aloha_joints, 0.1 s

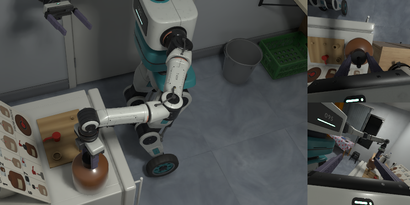R joints 50 32 -35 86 -44 87 -84, 414 -41 273, -41 91 -7, 86 41 30, 128. L joints 100 66 -89 65 -90 100 -164, 486 543 171, 0 0 -100, -31 95 0, 57. Torso joints 375. Base. Camera 611 1289 1522, -26 -55 -79, -95 30 10
[1.743, 1.156, -1.555, 1.130, -1.578, 1.753, -2.857, 0.44, 0.868, 0.564, -0.613, 1.494, -0.770, 1.524, -1.474, 1.00, 0.375, 0.000, 0.000, 0.000]

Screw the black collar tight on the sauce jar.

[1.738, 1.156, -1.557, 1.130, -1.577, 1.750, -2.859, 0.40, 0.870, 0.562, -0.613, 1.492, -0.770, 1.524, -1.473, 1.00, 0.374, 0.000, 0.000, 0.000]
